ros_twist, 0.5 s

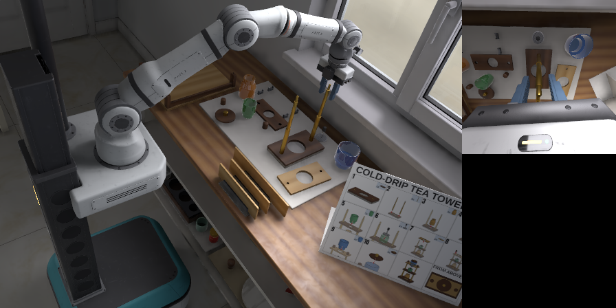R 744 -146 1018, 0 0 -100, 14 -99 0, 35. Base. Camera -242 -906 1884, 44 54 -71, 84 -53 11

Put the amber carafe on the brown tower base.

twist: {linear: {x: -0.002, y: -0.001, z: 0.104}, angular: {x: 0.00, y: 0.00, z: 0.00}}
gripper: {position: 0.035}
cmd_vel: {linear: {x: 0.000, y: 0.000}, angular: {z: 0.000}}
